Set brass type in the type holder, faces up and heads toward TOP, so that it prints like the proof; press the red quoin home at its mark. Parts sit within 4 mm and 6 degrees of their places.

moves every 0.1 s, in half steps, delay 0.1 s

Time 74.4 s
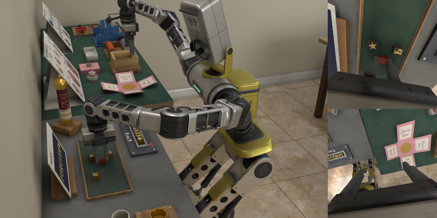C528 R463645663500600500475500597110e508624708 L444699531500600500596500527024e508646497

L557428540
L582444558
L598472570e526470485
L605496575e523476488
L602512571e514486493
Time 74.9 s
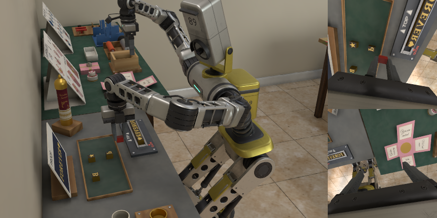C528 R463645663500600500475500597110e508624708 L468688549499600499596501527024e514637493

L582532558e503498497
L557546540
L530544522
L510532507
L502516501
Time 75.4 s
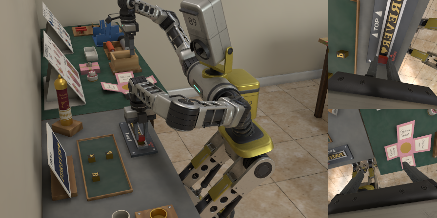C528 R463645663500600500475500597110e508624708 L479697556500600500596500527024e514639493

L500506500
hold
hold
L499502502
L499506502
L499510502
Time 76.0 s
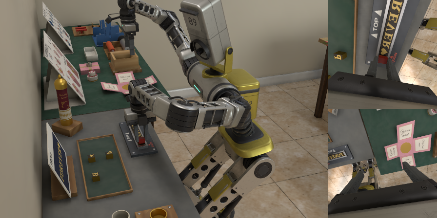C528 R463645663500600500475500597110e508624708 L478699556500600500596500527024e513639493

L500514500
L500514500
L500514500
L500514500
L500512500
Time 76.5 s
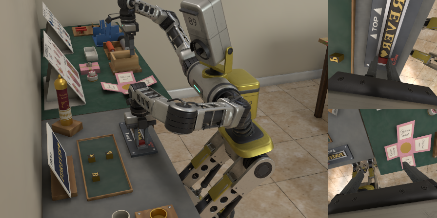C528 R463645663500600500475500597110e508624708 L478702556500600500596500527024e513641493

L500514500
L500516500
L500518500
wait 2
L499510502
L499504502
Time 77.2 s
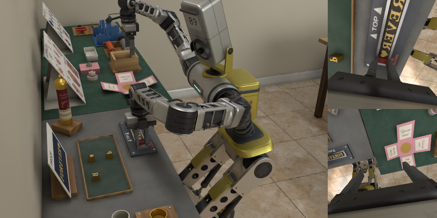C528 R463645663500600500475500597110e508624708 L478702556500600500596500527024e513641493

L499500502
L499496502
hold
hold
L499498502
L499500502500500500512
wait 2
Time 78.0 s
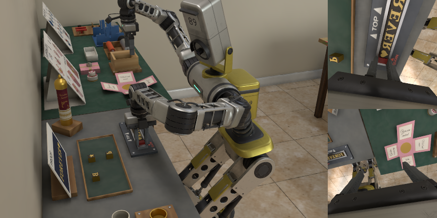C528 R463645663500600500475500597110e508624708 L478702556500600500596500527036e513641493

hold
hold
hold
L500478500
L498454504500500500534
L494430524
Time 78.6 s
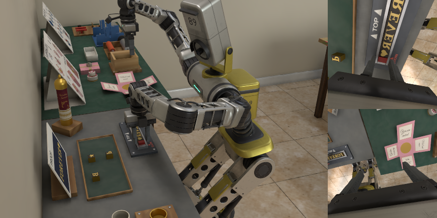C528 R463645663500600500475500597110e508624708 L478696557500600500596500527053e513639493

L490416543e487454540
L486412557e480450555
L483418563e480456561
L484428561e481462562
L485438554
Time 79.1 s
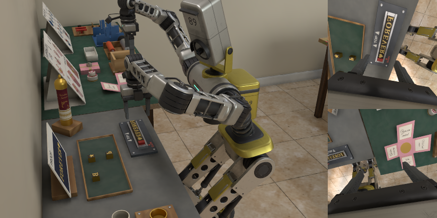C528 R463645663500600500475500597110e508624708 L474675571500600500596500527070e508627508

L489458541
L493478525
L497492512
hold
hold
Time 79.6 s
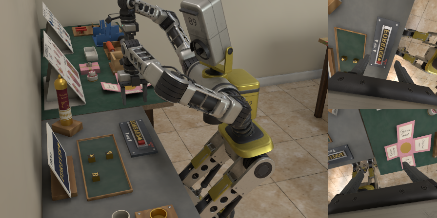C528 R463645663500600500475500597110e508624708 L473669578500600500596500527070e506624515

hold
hold
hold
hold
hold
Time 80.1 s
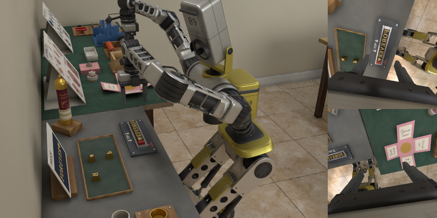C528 R463645663500600500475500597110e508624708 L473669578500600500596500527070e506624514

hold
hold
hold
hold
hold
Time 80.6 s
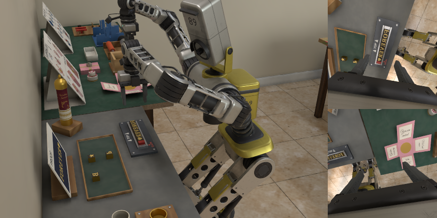C528 R463645663500600500475500597110e508624708 L473669578500600500596500527070e506624514

done
